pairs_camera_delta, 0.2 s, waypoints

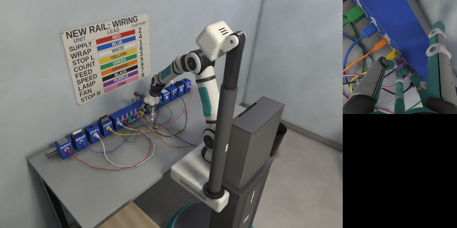R -161 -28 1630, -36 63 69, 68 -32 66, 8, tips 0 -12 146, 99 -32 141, 4 10 145, -8 9 146, -100 -33 140. Base. Camera 969, 1 -82 -57

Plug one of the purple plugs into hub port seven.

position x=-2 y=-2 z=+3 rotation rx=+0.5 ry=+0.0 rz=+0.6 grip=+12 thumb thumb_x=+0 thumb_y=-7 thumb_z=+1 index index_x=+13 index_y=-4 index_z=-10 middle middle_x=+7 middle_y=+5 middle_z=+2 ring ring_x=-3 ring_y=+6 ring_z=+1 little little_x=-11 little_y=-3 little_z=-9 | base forward=+0 left=+0 turn_left=+0.0
